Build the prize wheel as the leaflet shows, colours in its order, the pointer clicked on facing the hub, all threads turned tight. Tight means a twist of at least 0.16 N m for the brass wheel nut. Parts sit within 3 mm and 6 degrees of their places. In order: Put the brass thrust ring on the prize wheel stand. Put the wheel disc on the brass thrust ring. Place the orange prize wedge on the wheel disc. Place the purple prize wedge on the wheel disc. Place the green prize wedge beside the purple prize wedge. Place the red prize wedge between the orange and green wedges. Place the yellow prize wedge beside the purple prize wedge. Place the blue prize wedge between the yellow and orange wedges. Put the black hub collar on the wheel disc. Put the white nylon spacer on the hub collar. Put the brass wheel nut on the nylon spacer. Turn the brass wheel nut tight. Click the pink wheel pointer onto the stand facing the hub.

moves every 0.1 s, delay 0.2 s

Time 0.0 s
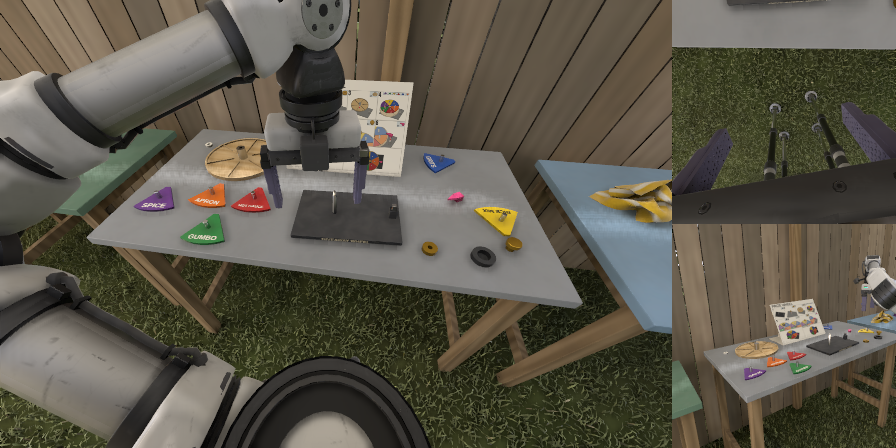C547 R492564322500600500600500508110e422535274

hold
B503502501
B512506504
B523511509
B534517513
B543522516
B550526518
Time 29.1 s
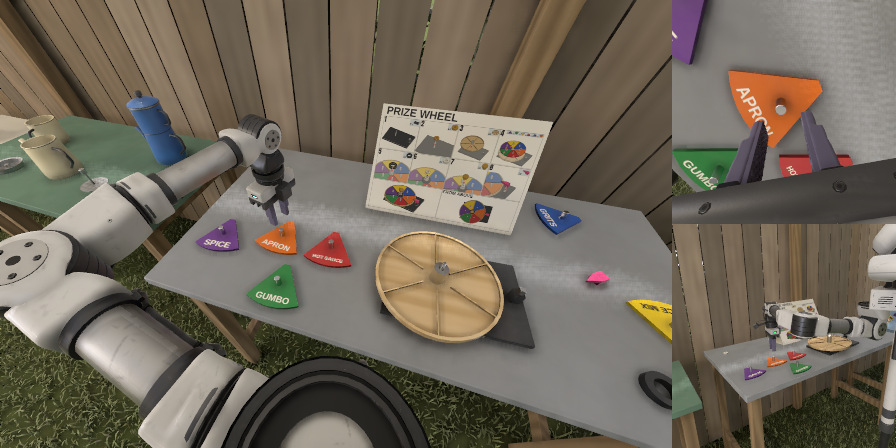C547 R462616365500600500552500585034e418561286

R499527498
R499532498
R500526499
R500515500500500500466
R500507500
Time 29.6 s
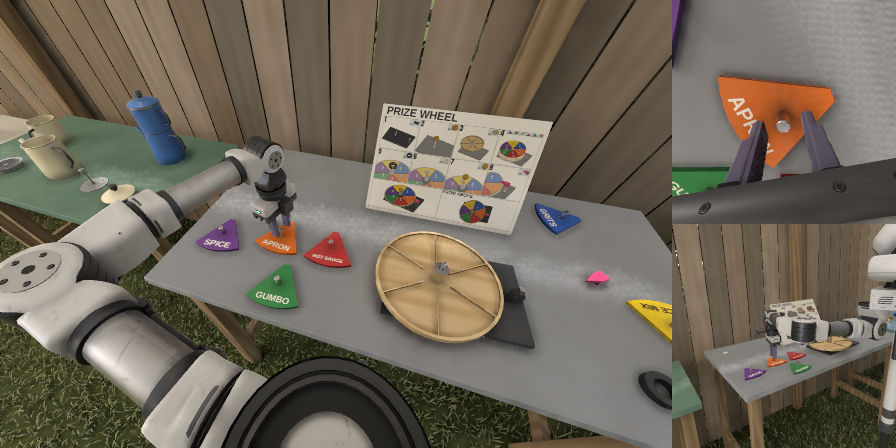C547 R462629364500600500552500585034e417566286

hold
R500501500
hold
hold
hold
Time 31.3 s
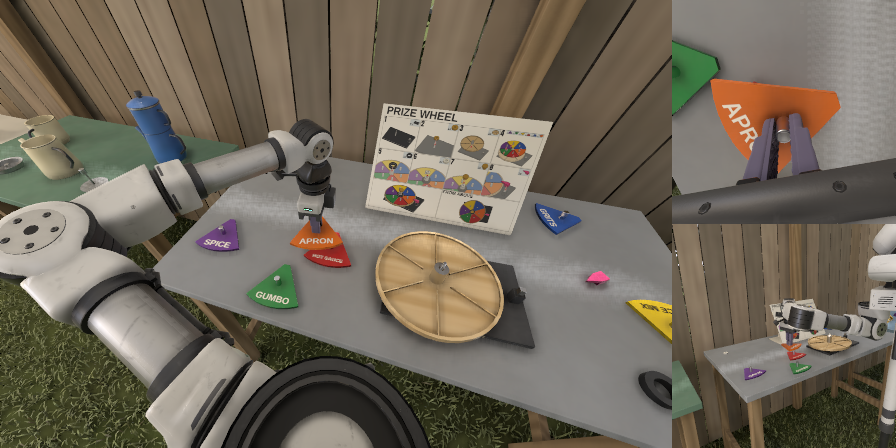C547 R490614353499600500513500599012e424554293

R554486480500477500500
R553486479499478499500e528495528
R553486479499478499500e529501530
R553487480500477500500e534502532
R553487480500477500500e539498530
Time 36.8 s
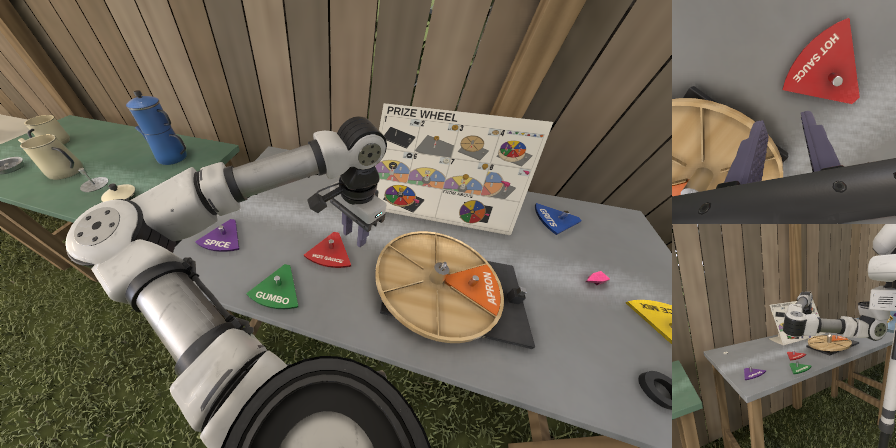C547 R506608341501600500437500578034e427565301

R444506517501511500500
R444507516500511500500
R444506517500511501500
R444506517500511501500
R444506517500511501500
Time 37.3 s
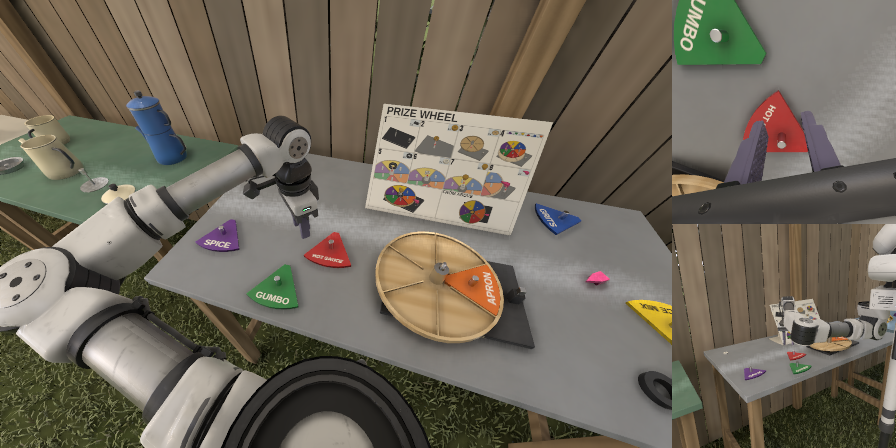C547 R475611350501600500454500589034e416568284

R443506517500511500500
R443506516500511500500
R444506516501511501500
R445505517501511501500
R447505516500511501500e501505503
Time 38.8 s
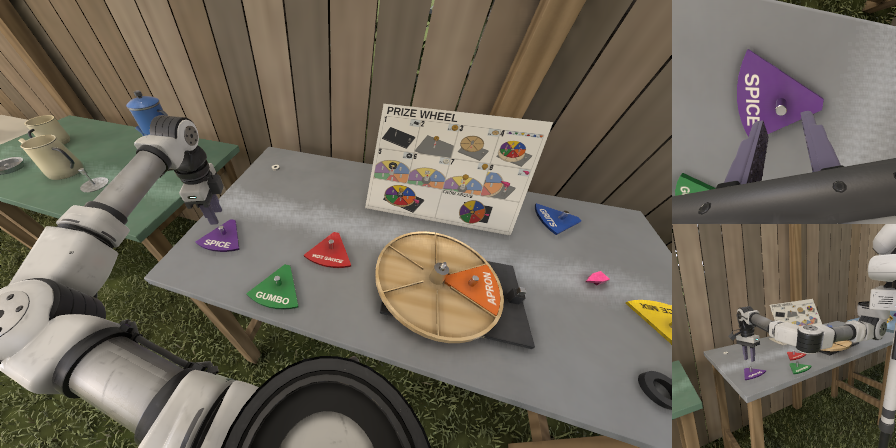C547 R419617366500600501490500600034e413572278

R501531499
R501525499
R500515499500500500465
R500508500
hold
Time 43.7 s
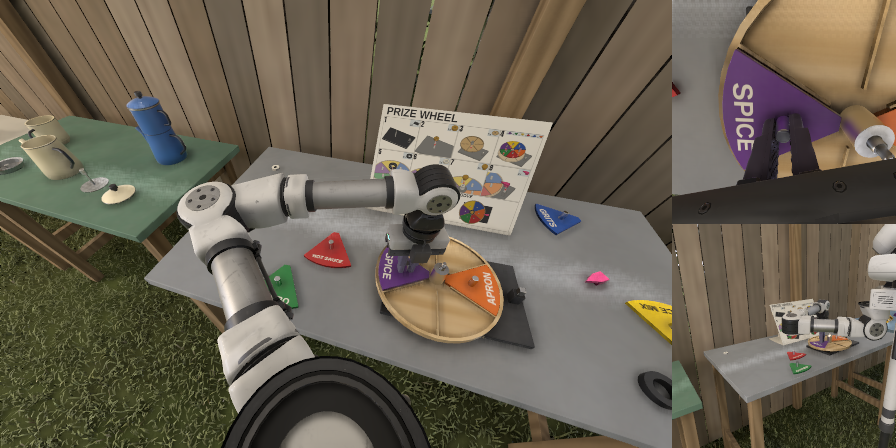C547 R539623330500600500600500503012e450573323

hold
R500500500
R500500500500500500520
hold
hold
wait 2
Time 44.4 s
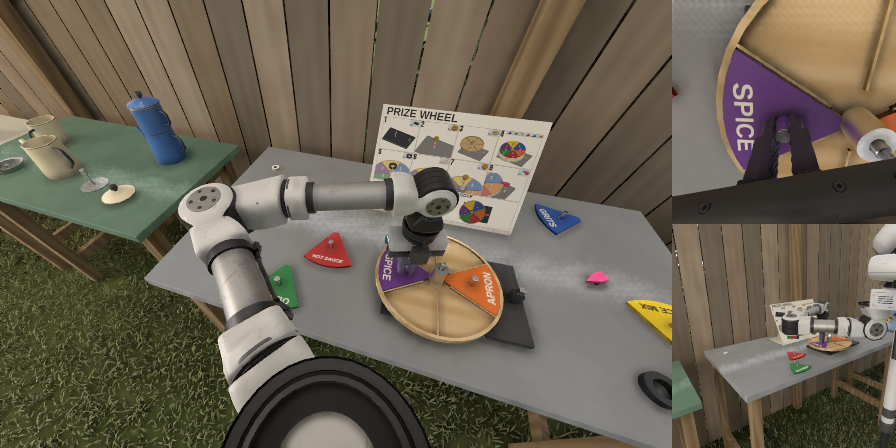C547 R539623330500600500600500503014e450573323

hold
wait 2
R500490500
R498480500
R488474500500495500500
R476474499500490500500
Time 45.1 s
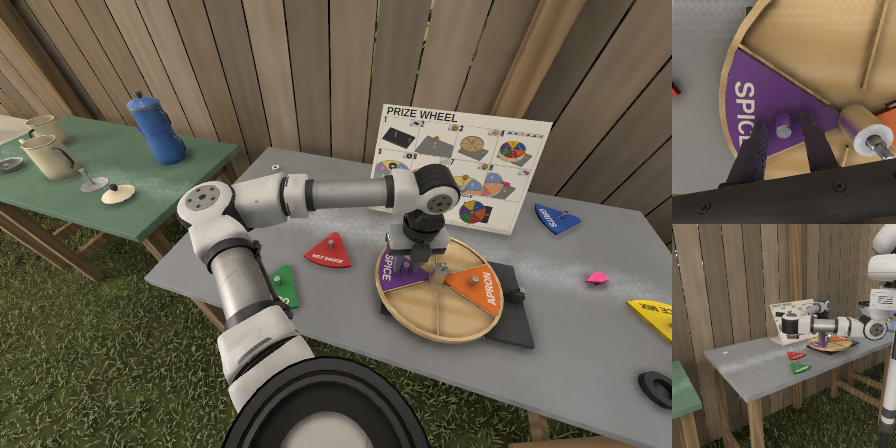C547 R539620330500600500600500503032e450572323

R460484498500484500500
R448496498500479500500
R442503498499477500500e450495450
R441505497499477500500e454490444
R441505497500476501500e460495443
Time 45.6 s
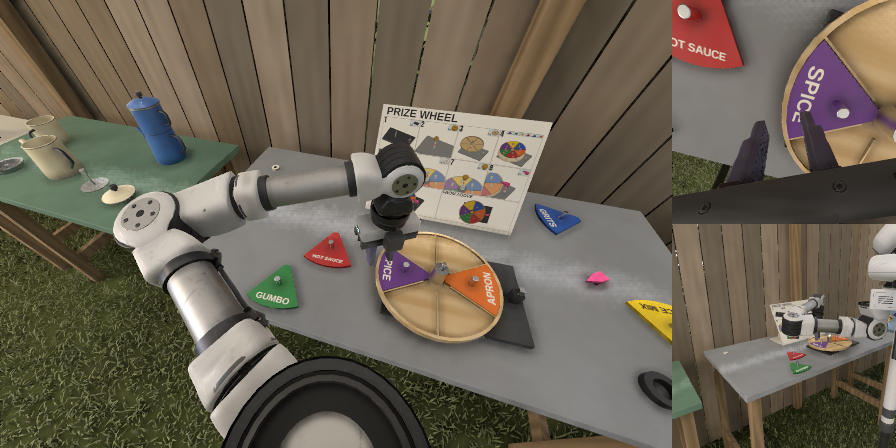C547 R520612329500600501596500530032e436568312

R442504497500476500500
R442505497500477500500
R441505498500477501500
R442505498500477501500
R446505498500478500500
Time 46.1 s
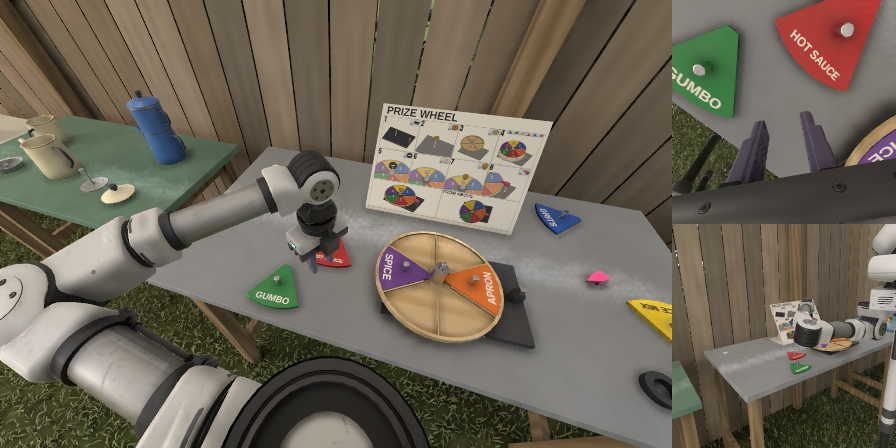C547 R488615327500600500574500568032e415567280

R458504498500483500500
R471502499500489501500
R486501500500494501500
R496500500
hold
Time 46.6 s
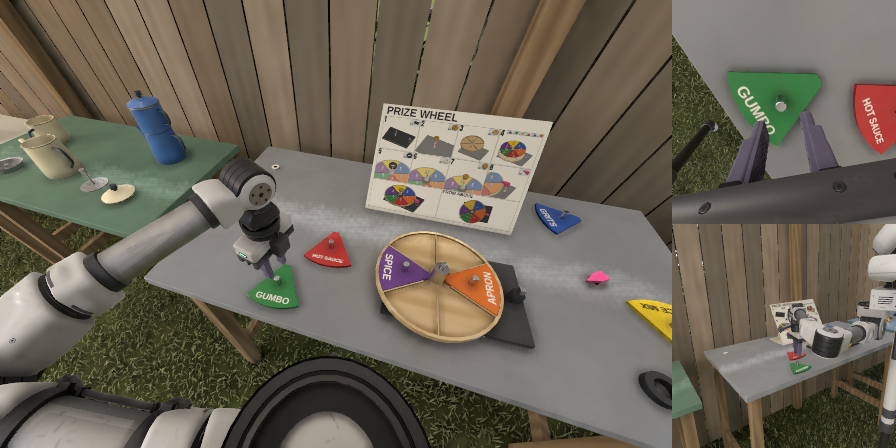C547 R465616326500600500549500587032e408570257

R500500500
R500502500
R500509500
R501517500
R501526500
R500531499
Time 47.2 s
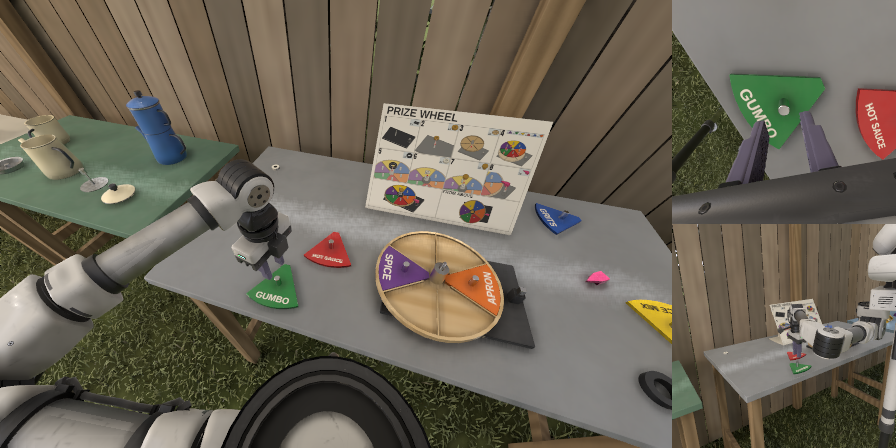C547 R464618326500600500548500588032e408571257

R500526499
R500516500500500500468
R500507500
R500503500
hold
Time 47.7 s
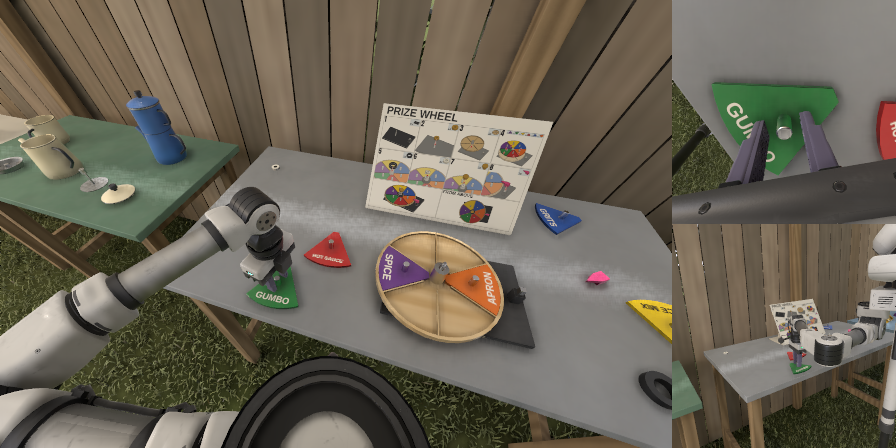C547 R465631326500600500548500588032e408577256

hold
hold
hold
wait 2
R502493500
R507485501500501500500
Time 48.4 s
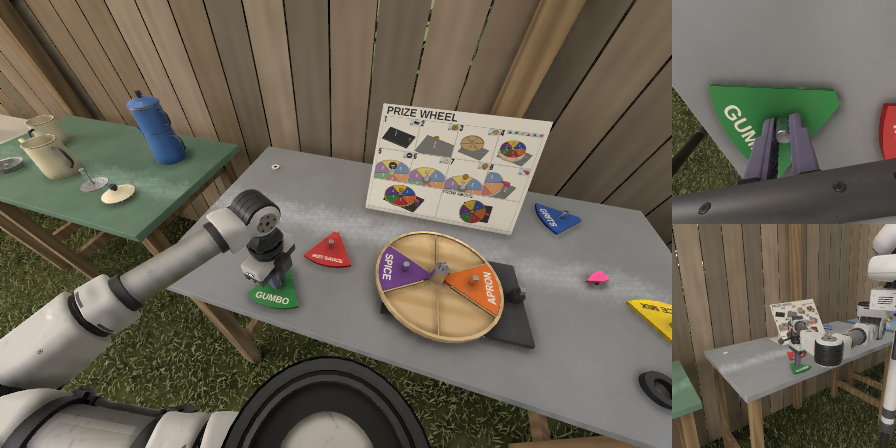C547 R465632326500600500548500588012e408577256

R520480502500504500500
R534478502500507500500
R546480501500509500500
R552484499500510500500e513492548
R554485497499510500500e517490551
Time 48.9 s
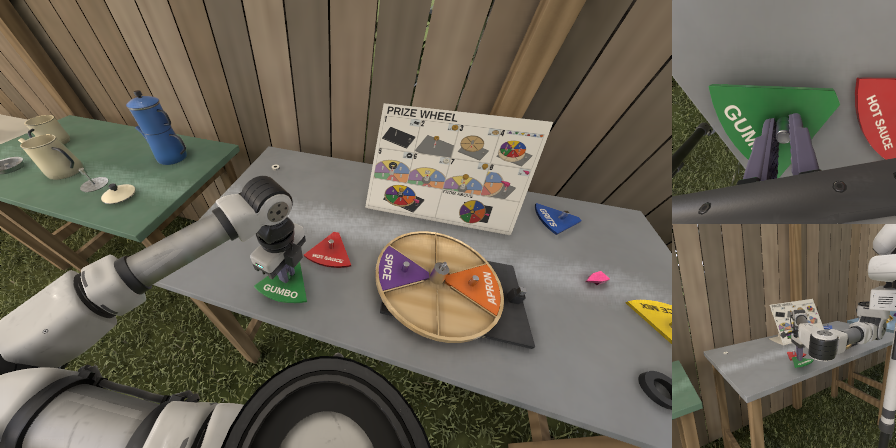C547 R473624326500600500553500585012e409573263

R554485495499510499500
R553485493500510499500
R553485490500510499500
R553485487500510500500
R552486485500510500500
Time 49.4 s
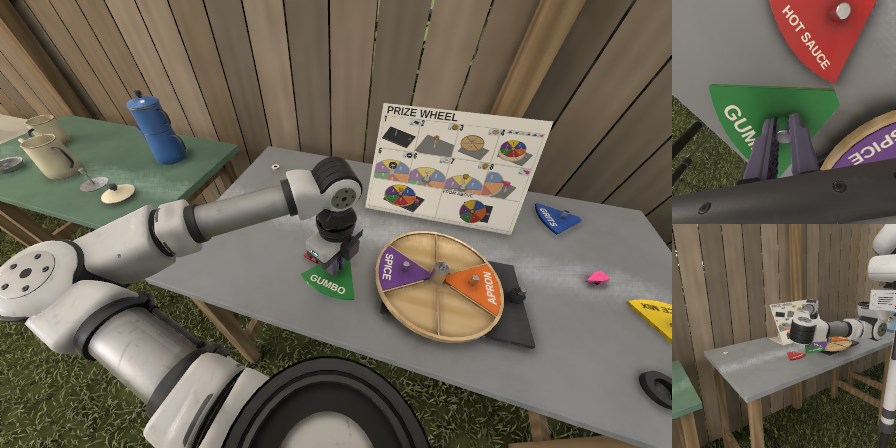C547 R502615324499600500568500573012e419566290

R551490483500511499500
R549496481500510499500
R545508481500509500500
R539518482499508500500
R526519487499506499500
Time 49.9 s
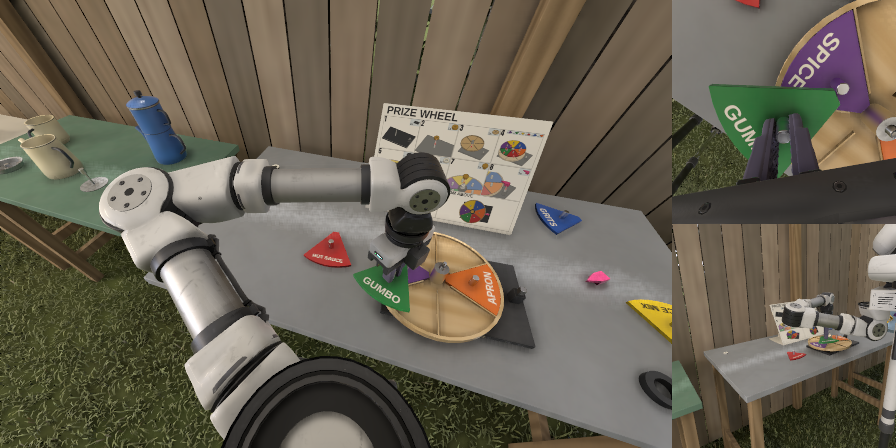C547 R530609316500600501581500559012e440557314

R514514493500503499500
R505507497
R501503499
R500500500
hold
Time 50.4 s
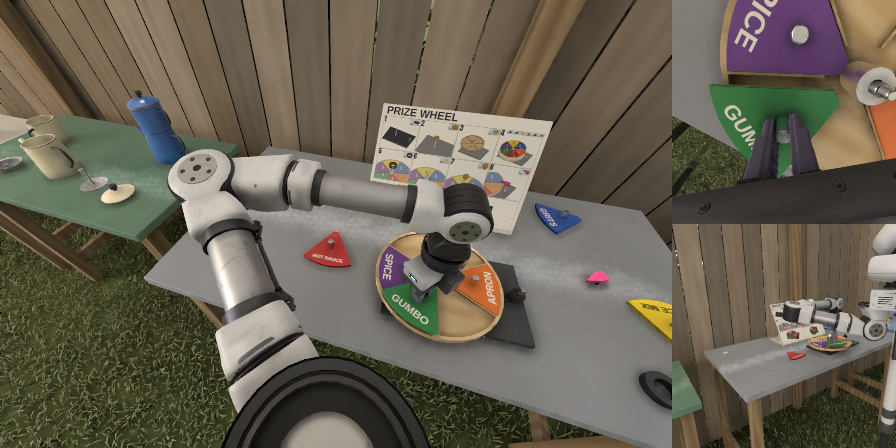C547 R542617310500600500586500552012e453558323

R500500500
R502503502
R505506504
R505509504
R504511503
R502509502
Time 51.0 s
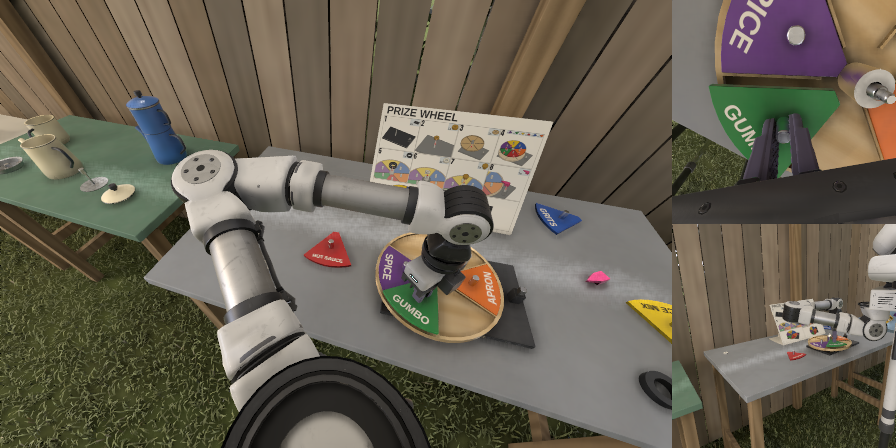C547 R543618311500600500586500552012e454559324

R501507501
hold
R500501500500501500500
hold
hold
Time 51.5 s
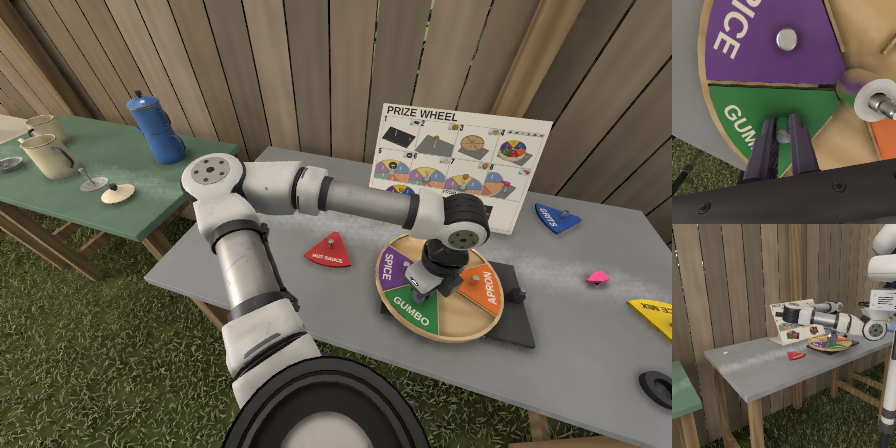C547 R544623312500600500586500552012e456561325

R500500500500500500520
hold
hold
hold
hold
hold
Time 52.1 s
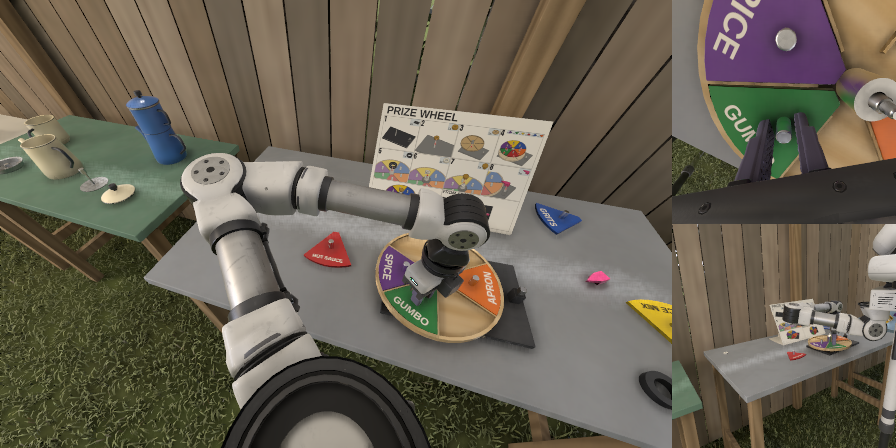C547 R544623312500600500586500551029e456561325

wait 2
R500489500
R498479501500499500500
R490474509500496500500
R480475518500493500500
R469484528500489500500
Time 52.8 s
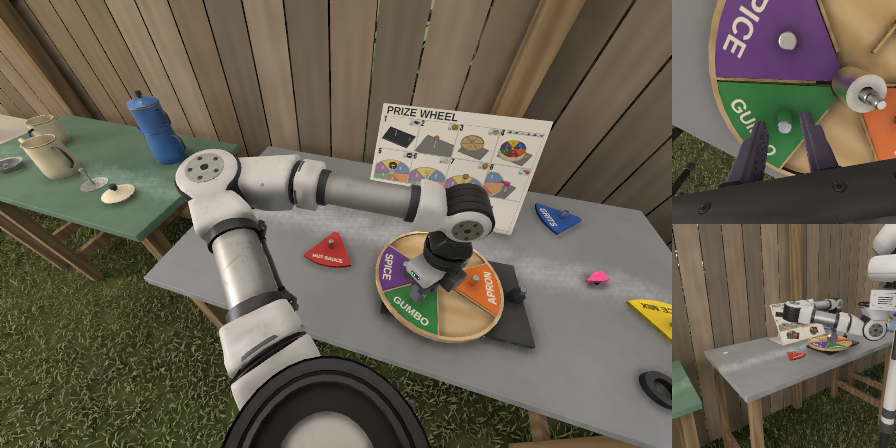C547 R544617313500600500585500552032e455559324

R460495535500486500500
R455503538500485500500
R454506539500484500500
R454507539500484501500
R455507539501484501500
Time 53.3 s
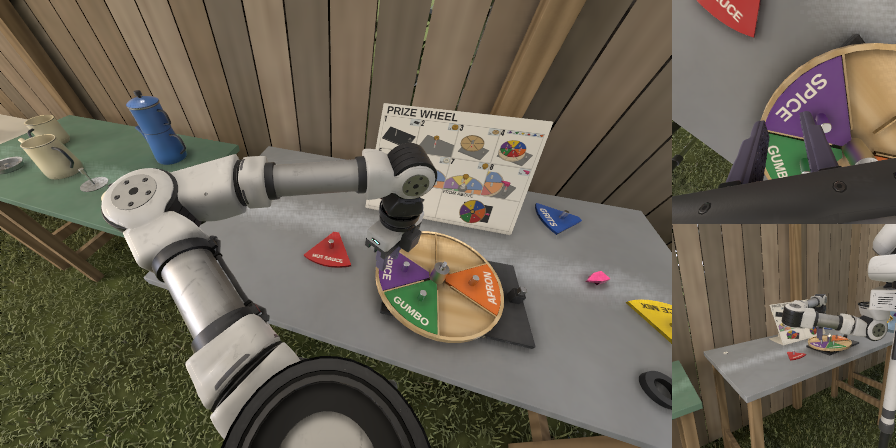C547 R524612329500600500571500571032e438558312

R455508538501485501500
R457507536500485500500
R467506528500488500500
R478504520501492501500
R489502510
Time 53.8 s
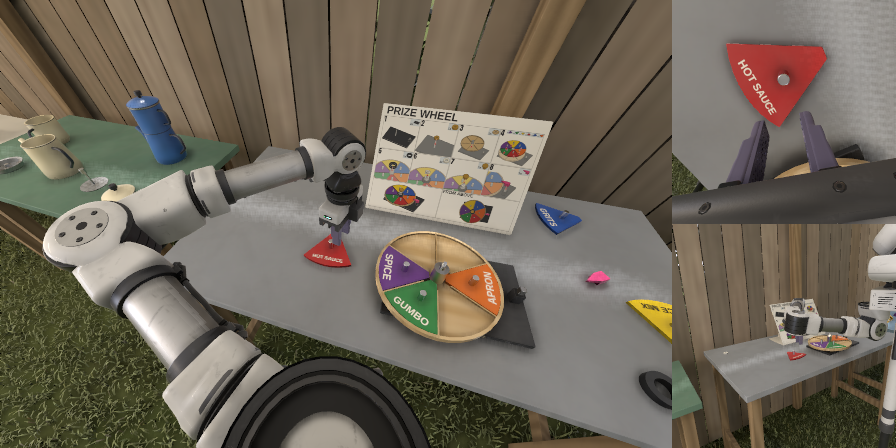C547 R500616349500600499548500588032e426562300

hold
R500500500500500500500
hold
R501501500
R500508500
R500517501
R500526501e499517502
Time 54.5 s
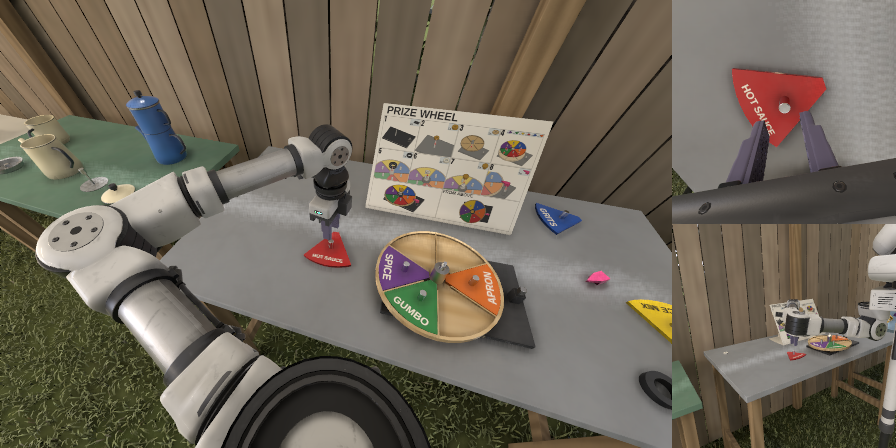C547 R496617353500600500544500590032e425563298

R500531500
R500525500
R500515500500500500468
R500508500
hold
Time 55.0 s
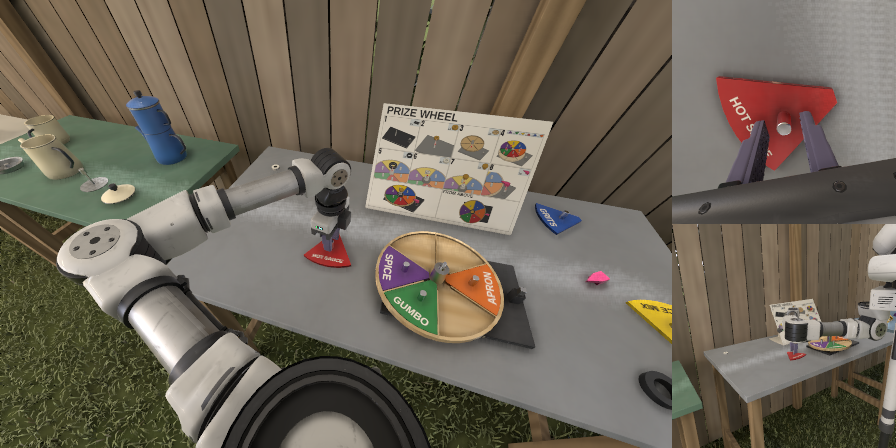C547 R496629353500600500544500590032e425570299

R500501500
hold
hold
hold
hold
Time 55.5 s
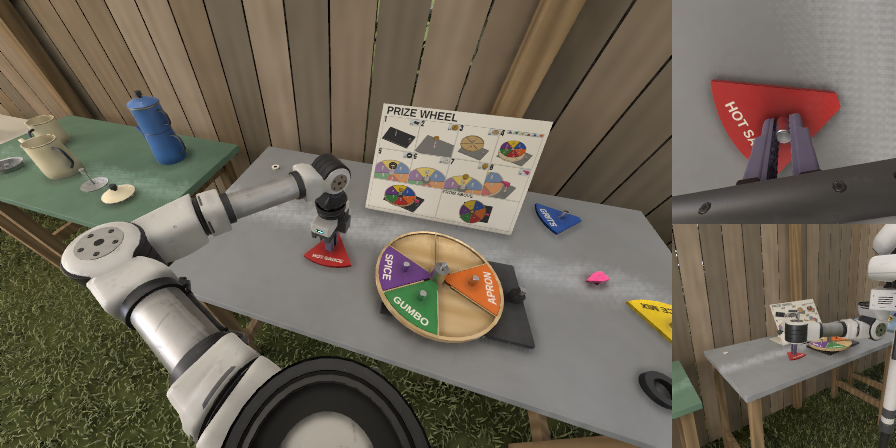C547 R496632353500600500544500590012e425571299

R501492499
R503482496500499500500
R509471489500497500500
R516464480500495500500
R524466472500493500500
R531473467500492500500
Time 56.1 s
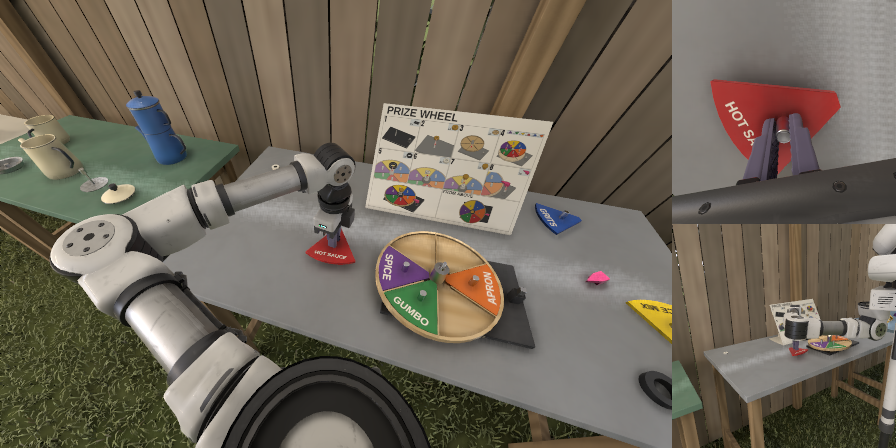C547 R499622350500600500541500591012e425567299

R536481464500491500500
R538486463499491500500
R541488464499490499500
R543489466499490499500
R545492467500490500500
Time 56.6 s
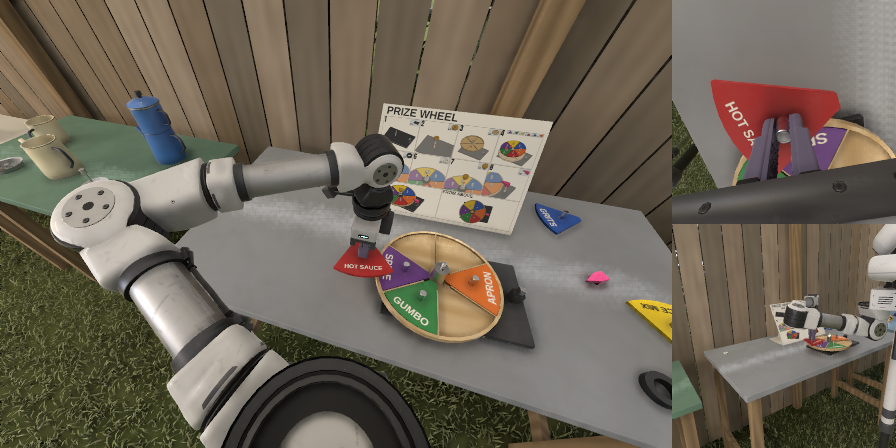C547 R517610332499600500526500597012e430557303

R546494469500490500500
R548495471500490499500
R548496473499490499500e548493529
R549499476499490500500e553503532
R548503479500490500500e554500526
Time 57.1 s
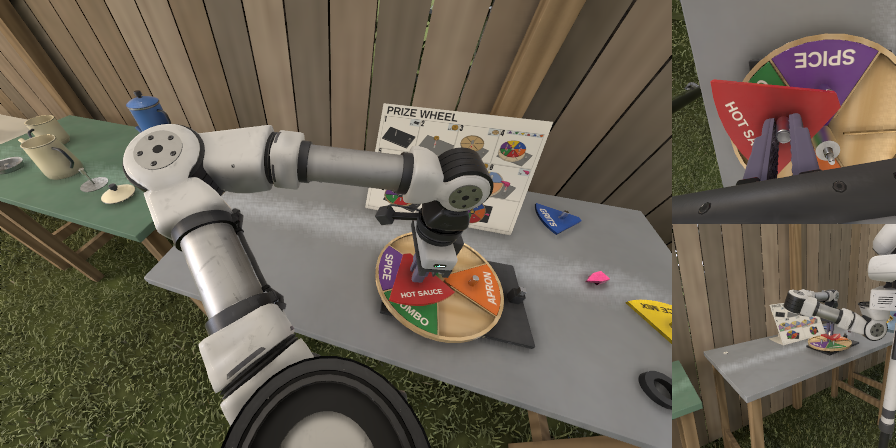C547 R544606313499600500505500600012e455545320

R539513483500492499500
R528523489500495499500
R516524494500497499500
R507520498
R501511499
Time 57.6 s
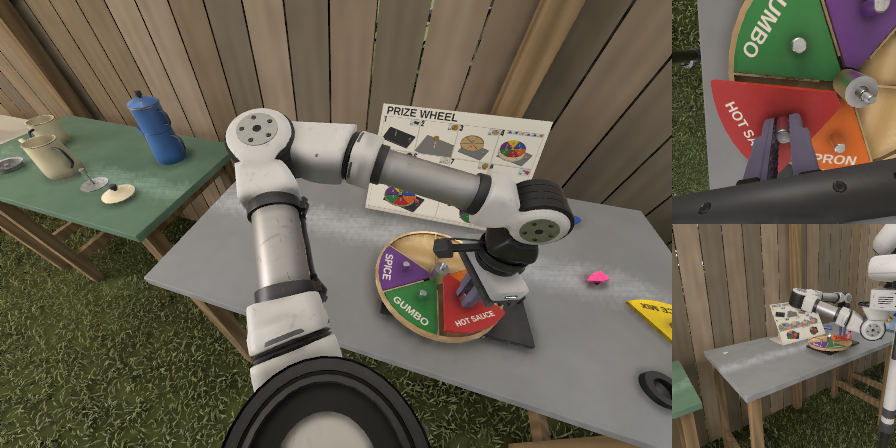C547 R562613306499600500493500600012e475546329

hold
hold
R500500501
hold
R499503503
R499506506
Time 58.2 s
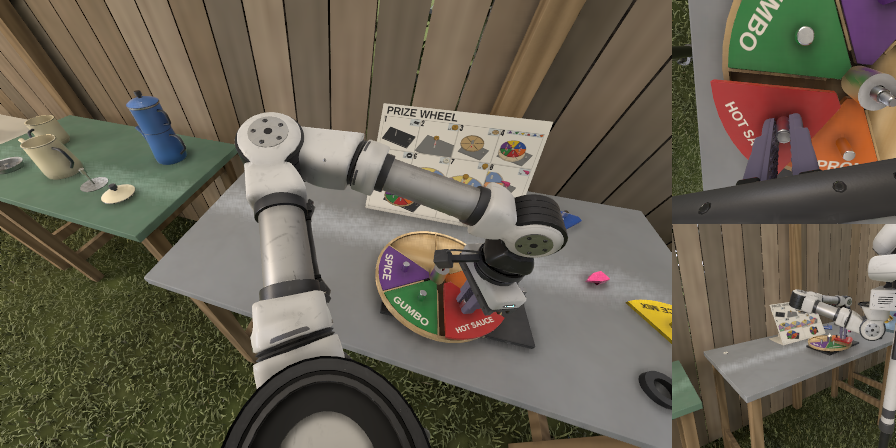C547 R563617305500600500492500600012e477548330

R499509506
R499511505
R499509503
R499506501
hold
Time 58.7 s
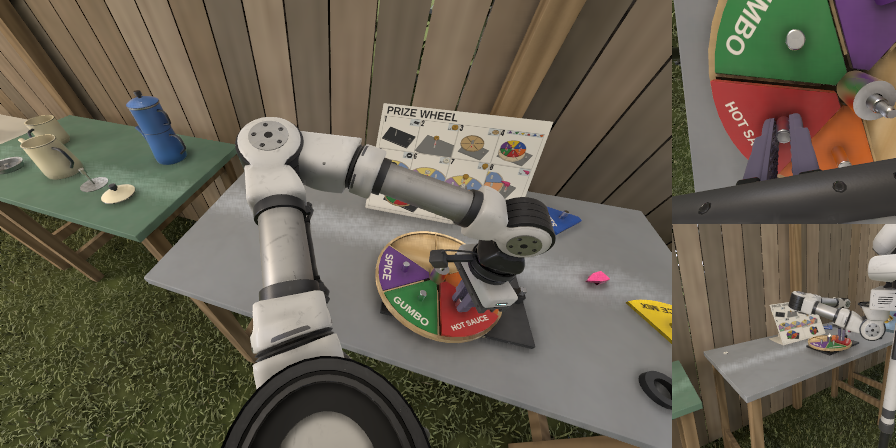C547 R563622308500600500492500600012e477550331

R500501500
hold
hold
R500500500500500500519
hold
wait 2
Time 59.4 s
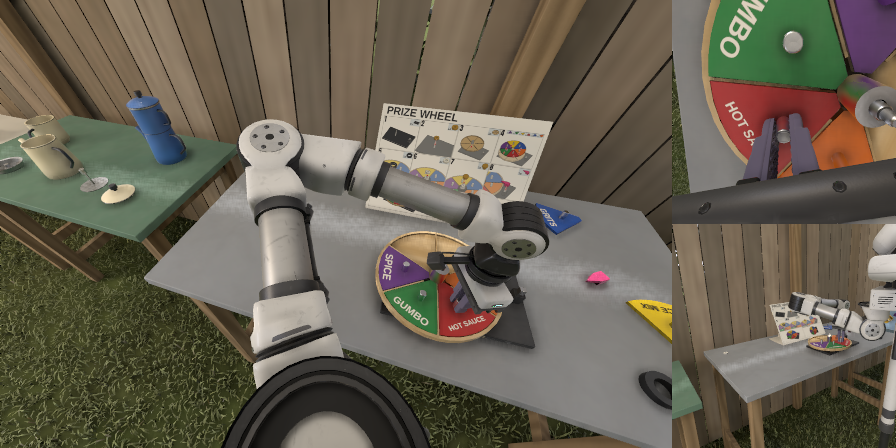C547 R562623308500600500492500600012e477551331

hold
hold
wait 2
R500488500
R500477500
R500472500
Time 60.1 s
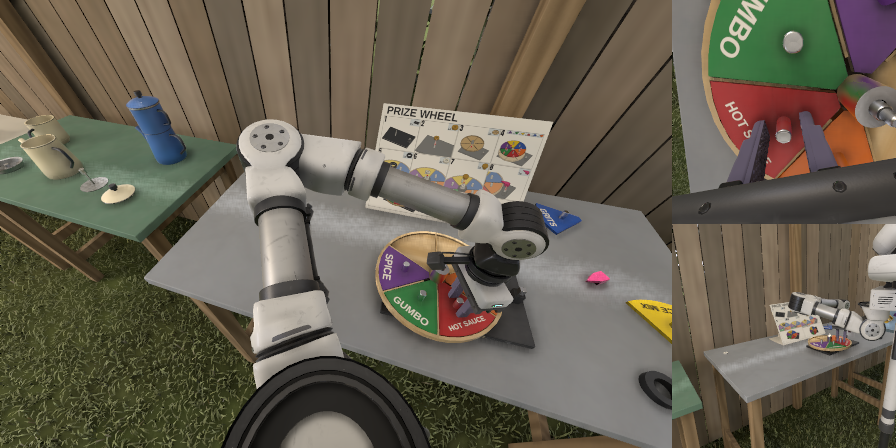C547 R562623308500600500492500600031e477551331

R500474500
R500484500
hold
hold
hold
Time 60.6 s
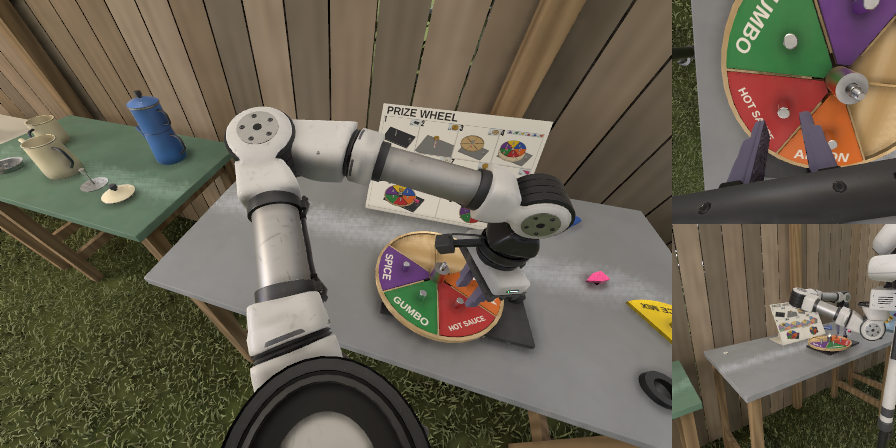C547 R562610308500600500492500600031e475545329

hold
B500499499
B503496491
B508490477
B513483462
B517477449
B520473439
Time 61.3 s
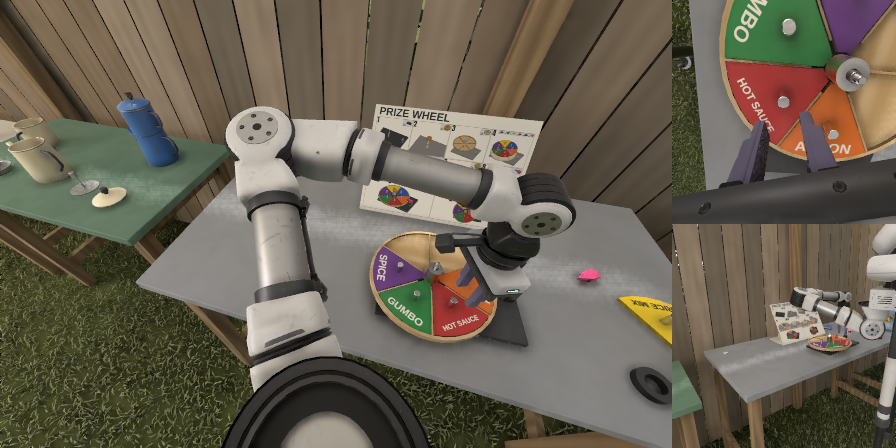C547 R563610308500600500492500600031e476545329

B522471433
B522470433
B521472437
B518476446
B514482457
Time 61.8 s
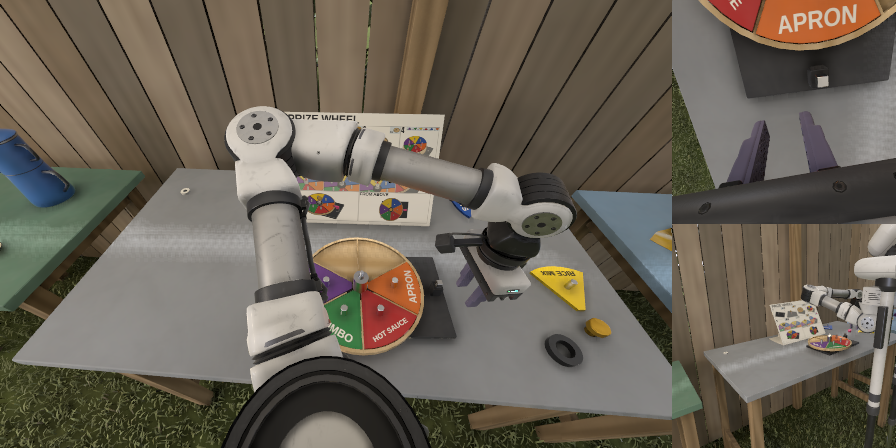C547 R562611308500600500492500600031e480545330

B509488472
B504495487
hold
hold
hold
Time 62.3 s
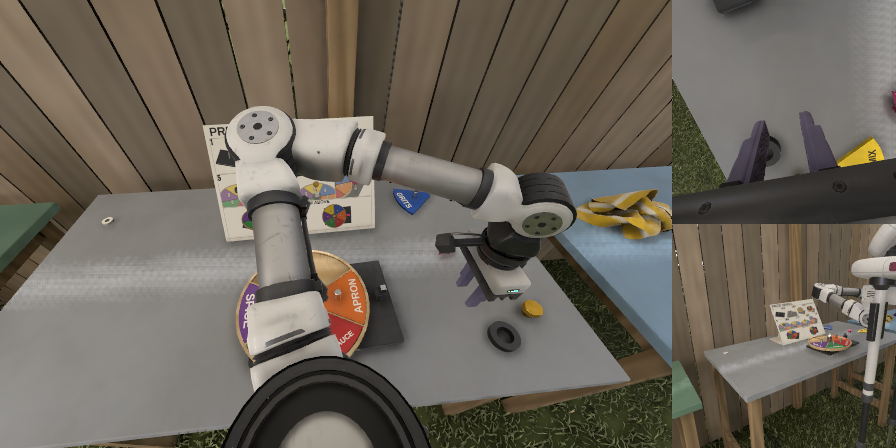C547 R562611308499600500492500600031e475545328

hold
hold
hold
R509501505500500500503
R520503511
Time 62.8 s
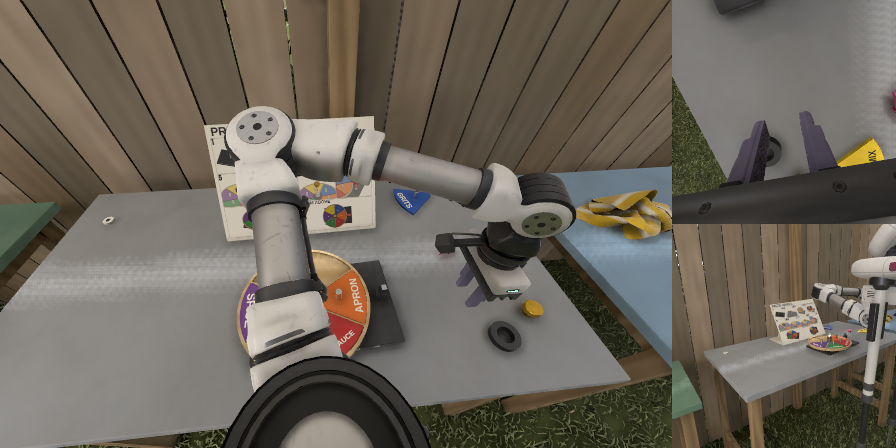C547 R562611308500600500492500600031e475545329

R534504519
R544505525500501500500
R550506528
R552507529
R552508529
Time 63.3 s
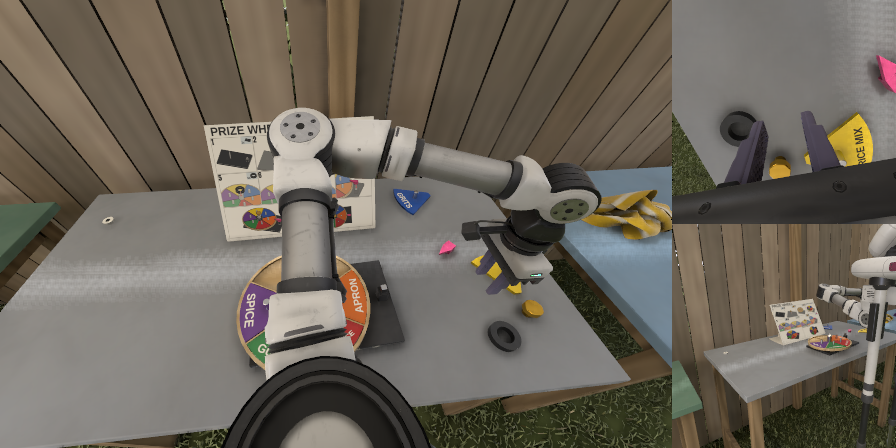C547 R578612317500600500493500600034e488547332

R548508528501501500500
R538507522
R526505514
R513502507
hold
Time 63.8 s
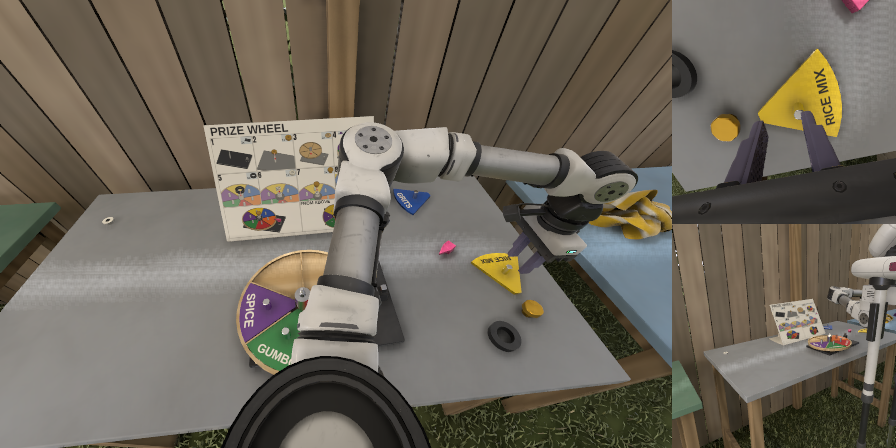C547 R602616330499600500494500600034e512553333

hold
hold
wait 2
R499500501
hold
hold
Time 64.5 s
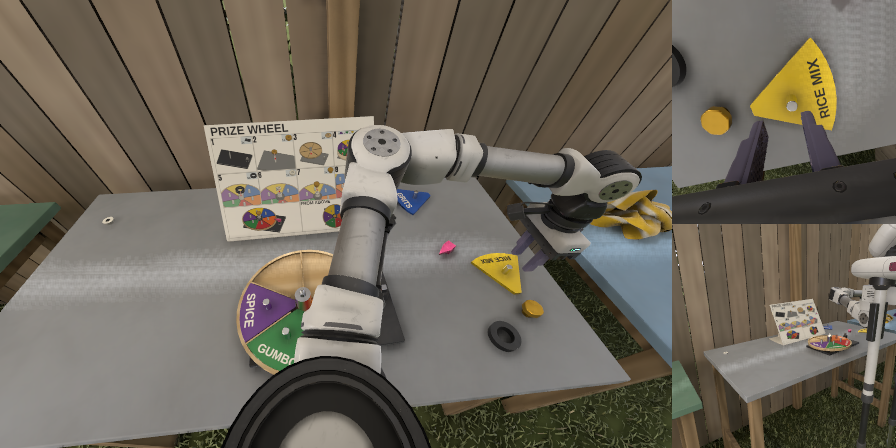C547 R604616332500600500494500600034e515554333

hold
R499509503
R499519506
R499528506
R499531504
R499525502
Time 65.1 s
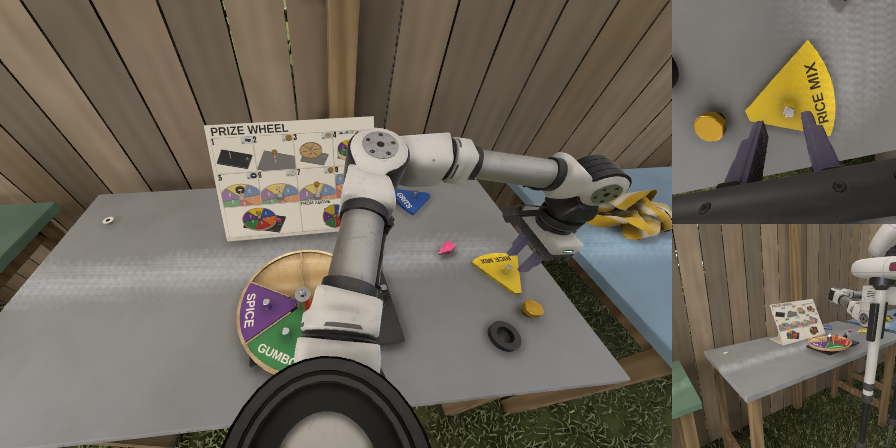C547 R604620333500600500494500600034e515556333

R500515500500500500465
R500507500
R500503500
hold
hold
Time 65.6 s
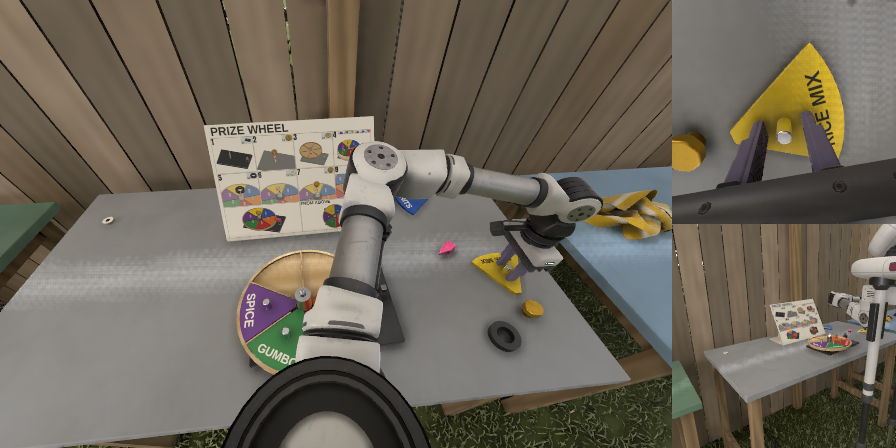C547 R604631334499600500494500600034e515561334

hold
hold
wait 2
R497491500
R492483501
R478476503500498500500
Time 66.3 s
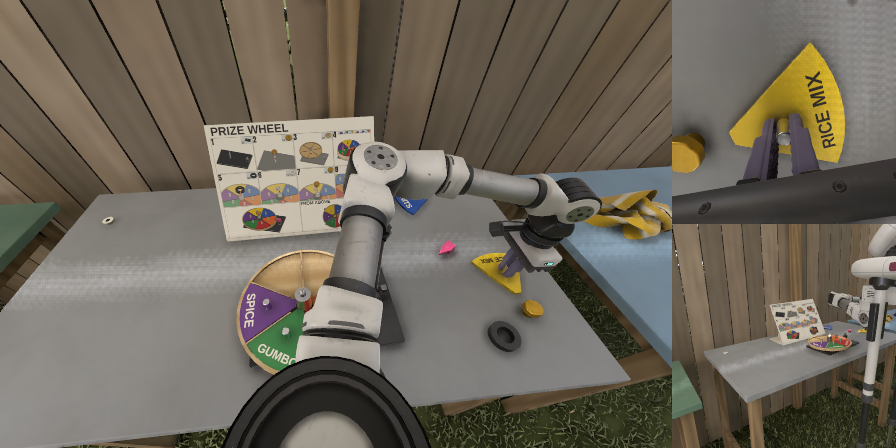C547 R604631334499600500494500600012e515561334

R463474505500495500500
R451479505500494500500
R444486505500494500500
R442489504499494500500
R441490504499493501500
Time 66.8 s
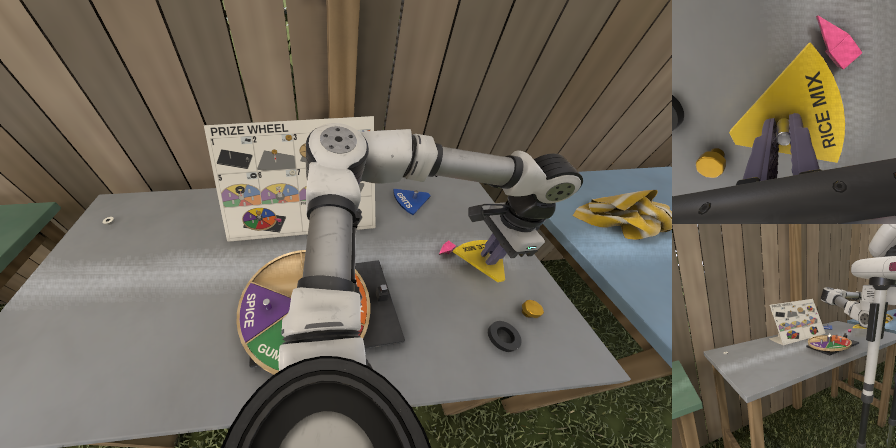C547 R586620336500600501488499599012e499554334

R441491503499493501500
R441492501500493501500
R440492500500493500500e444497477
R441491499500493500500
R441491498499494500500
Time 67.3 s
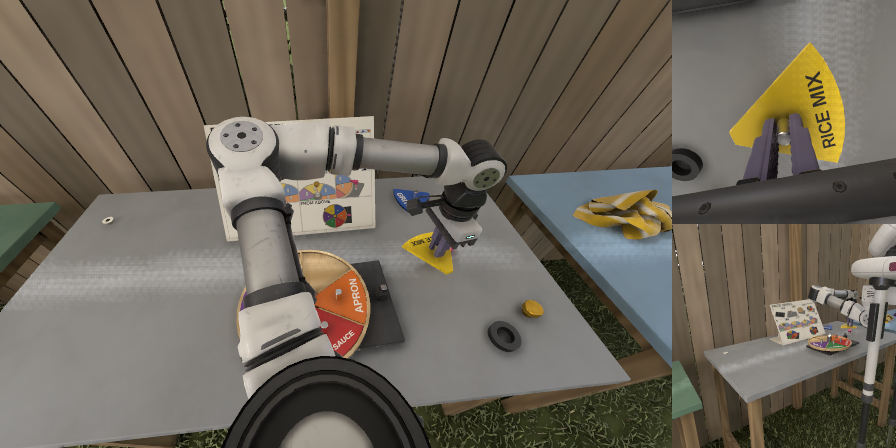C547 R554615337500600501475499597012e468548327

R441491497499494501500
R441492496500493501500
R441493496500493500500
R442494495500493500500
R442494493500494500500
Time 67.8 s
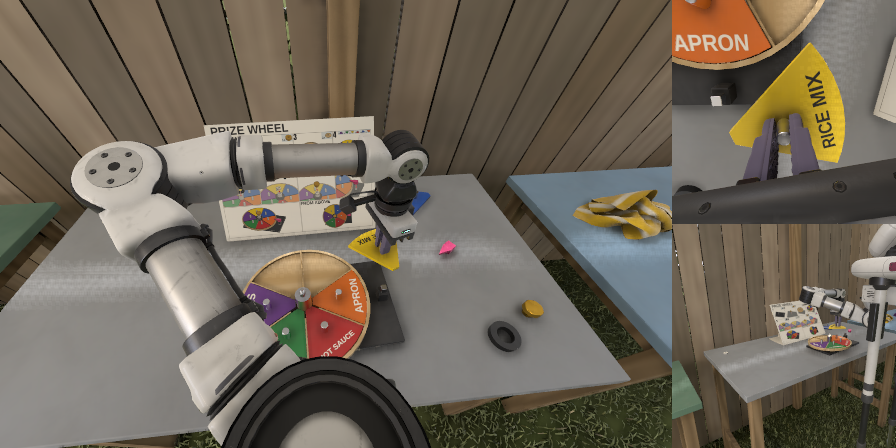C547 R522610336500600501463499593012e439547309

R442495492500494501500
R441495491499493501500
R442496490499493500500e474512447
R444499490500494500500
R452509491500495501500
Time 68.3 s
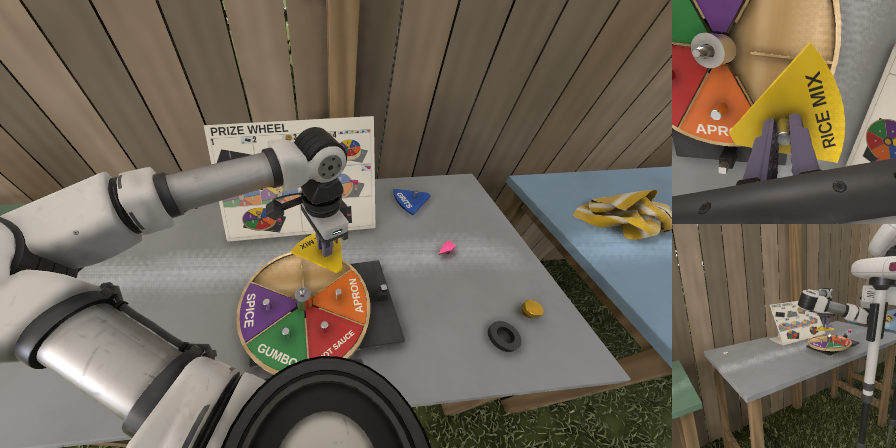C547 R490607331500600500452500588012e419550281

R462520492500496501500
R477524495500497501500
R489521497
R496512499
R499504500
